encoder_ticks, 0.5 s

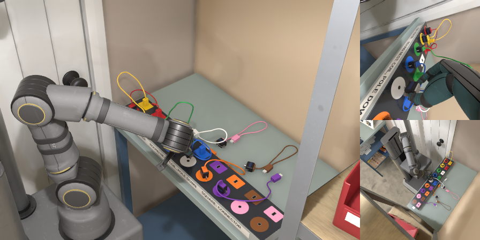R joints 36 -20 -2 135 50 67 -146, 351 -64 942, 48 -11 -87, 25 97 1, 10, tips 13 24 104, 12 56 105, 6 38 53. Torso joints 432. Base. Camera -251 -778 1838, 48 59 -65, 78 -62 1
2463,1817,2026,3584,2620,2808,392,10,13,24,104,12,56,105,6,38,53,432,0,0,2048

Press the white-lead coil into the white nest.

2459,1825,2024,3600,2631,2787,367,0,14,39,100,15,42,101,6,38,53,432,0,0,2048
